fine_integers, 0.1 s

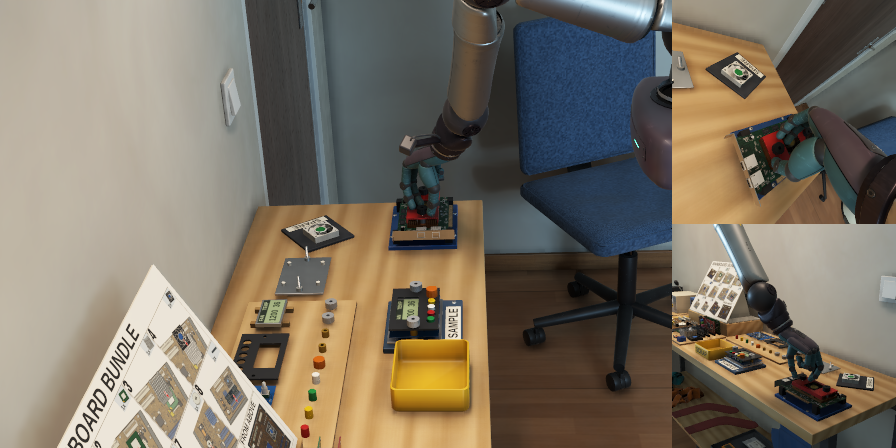R 502 -168 886, 0 0 -100, 65 -76 0, 29, tips 15 24 124, 24 69 126, 6 68 125, -10 41 66, -22 39 60. Base. Camera 334 1633 1756, 16 -88 -44, -99 -14 -8
50172,-16798,88613,29484,10843,5,2907,1468,2449,12421,2411,6880,12567,594,6831,12542,-987,4051,6612,-2159,3880,5954,0,0,0

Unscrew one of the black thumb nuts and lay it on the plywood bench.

50268,-16404,88543,31403,378,-11,2956,1490,2433,12419,2413,6873,12568,593,6775,12474,-990,4056,6627,-2080,3945,5964,-5,0,1
